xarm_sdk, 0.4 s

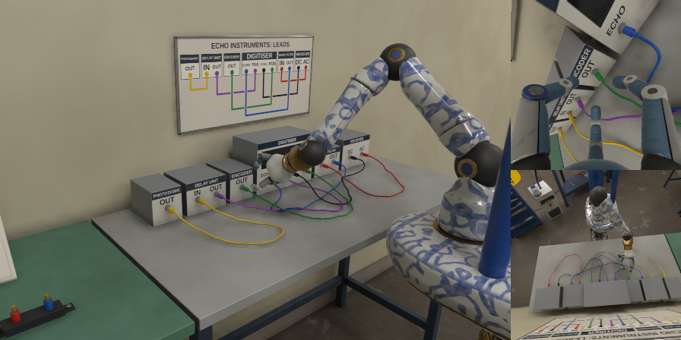R 635 183 967, 84 0 -54, -54 -1 -84, 58, tips 0 -37 147, 32 18 146, -32 18 147. Base. Camera -330 1025 1435, 72 -61 -33, -64 -77 2
arm.set_servo_cartesian([635.3, 182.9, 966.6, -122.8, -0.6, -89.5])
arm.set_gripper_position(346)
arm.move_thumb(0.0, -37.2, 146.6)
arm.move_index(31.8, 18.1, 146.4)
arm.move_middle(-32.0, 18.3, 146.7)
base.move(0.0, 0.0, 0.0)

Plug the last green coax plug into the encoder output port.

arm.set_servo_cartesian([565.9, 139.2, 1021.8, -124.8, -0.5, -89.7])
arm.set_gripper_position(357)
arm.move_thumb(0.0, -37.3, 146.5)
arm.move_index(32.5, 18.5, 146.3)
arm.move_middle(-32.5, 18.5, 146.6)
base.move(0.2, 0.0, 0.0)
